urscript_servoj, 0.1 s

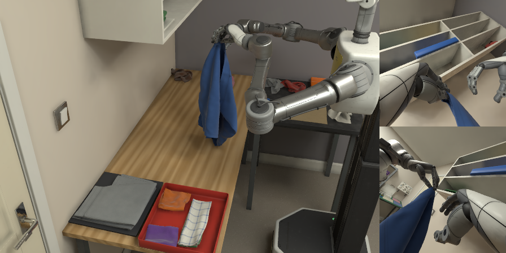R joints 49 65 -34 119 97 -18 -11, 656 -114 540, 37 69 -62, 29 55 79, 49, tips 13 18 134, 25 83 135, 6 83 135, -12 83 131. L joints 63 46 -51 130 2 -64 72, 636 6 616, 72 -39 -57, -50 28 -82, 0, tips 18 -46 135, 27 -56 136, 8 -53 134, -11 -51 132. Torso joints 858. Base. Camera 378 1663 1195, 20 -83 -53, -97 -24 0
servoj([0.8551, 1.1323, -0.5991, 2.0773, 1.6918, -0.3225, -0.1898]) # right
rq_move(135) # right
set_thumb([0.013, 0.018, 0.134]) # right
set_index([0.025, 0.083, 0.135]) # right
set_middle([0.006, 0.083, 0.135]) # right
set_ring([-0.012, 0.083, 0.131]) # right
servoj([1.1024, 0.7983, -0.8892, 2.2695, 0.0319, -1.1133, 1.2629]) # left
rq_move(255) # left
set_thumb([0.018, -0.046, 0.135]) # left
set_index([0.027, -0.056, 0.136]) # left
set_middle([0.008, -0.053, 0.134]) # left
set_ring([-0.011, -0.051, 0.132]) # left
set_torso([0.858])
set_base([0.000, 0.000, 0.0000])

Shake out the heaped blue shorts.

servoj([0.8488, 1.1363, -0.5918, 2.0802, 1.7016, -0.3245, -0.1982]) # right
servoj([1.1034, 0.7989, -0.8891, 2.2704, 0.0327, -1.1138, 1.2625]) # left
set_thumb([0.024, -0.092, 0.108]) # left
set_index([0.018, -0.029, 0.122]) # left
set_middle([0.006, -0.041, 0.128]) # left
set_ring([-0.011, -0.051, 0.131]) # left
set_base([0.000, 0.000, -0.0001])
